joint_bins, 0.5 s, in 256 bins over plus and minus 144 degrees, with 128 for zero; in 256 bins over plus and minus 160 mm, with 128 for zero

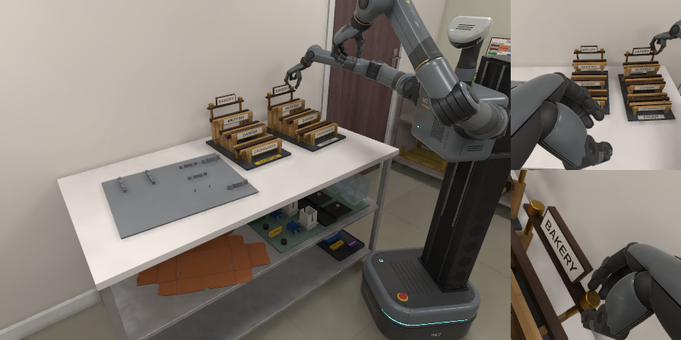R joints 28 92 -16 56 87 -62 -1, 510 -771 221, 3 -2 -100, 90 -43 4, 25, tips 16 27 123, 26 70 124, 6 67 124, -13 41 62. L joints 100 56 -37 92 119 -89 47, 466 -3 522, -40 -34 -85, -76 64 10, 29, tips 17 -24 123, 26 -70 125, 6 -70 124, -15 -70 121. Torso joints 578. Base. Camera 885 1125 728, -7 -87 -48, -100 9 -3

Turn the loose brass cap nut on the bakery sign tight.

136 125 128 120 129 123 115 68 128 128 128 128 128 129 128 129 129 128 128 130 128 128 128 128 128 128 128 77 128 128 128 128 128 128 128 128 128 128 128 128 128 128 128 128
